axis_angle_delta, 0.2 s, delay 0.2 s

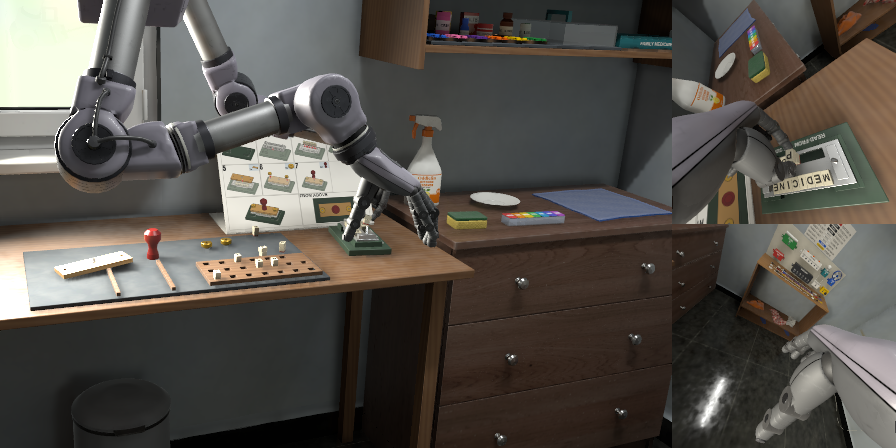R 385 -348 1072, 0 0 -100, 100 0 0, 96, tips 15 -12 123, 26 105 124, 5 106 125, -16 106 122, -40 102 103. L 515 416 879, -22 -3 -97, -90 -38 22, 5, tips 14 -32 124, 21 -59 125, 5 -45 63, -12 -42 56, -28 -40 51. Base. Camera 127 -1410 1413, 16 94 -29, 99 -15 6

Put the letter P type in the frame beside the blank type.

right thumb: 0.0 0.0 0.0
left position: 0.0 0.0 -0.6; rotation: 0.68 -0.73 -0.07 0.3; gripper: 0.0; thumb: 0.3 -1.1 -0.3; index: -0.1 1.0 -0.3; middle: 0.0 0.0 0.0; ring: 0.0 -0.1 0.0; little: 0.0 -0.1 0.0
